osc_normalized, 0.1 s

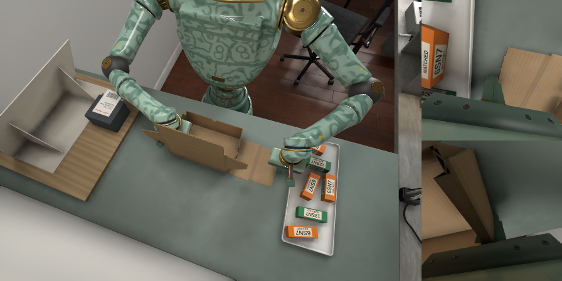R 397 -67 25, -38 0 -92, -4 -100 2, 9. L 446 339 12, 1 1 -100, -4 -100 -1, 0. Base. Camera 765 210 820, -40 -17 -90, -33 94 -4

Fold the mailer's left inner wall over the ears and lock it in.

[0.000, 0.000, 0.000, 0.000, 0.000, 0.000, 0.88, -0.008, -0.004, 0.000, 0.000, 0.000, 0.000, 0.91, 0.000, 0.000, 0.000]
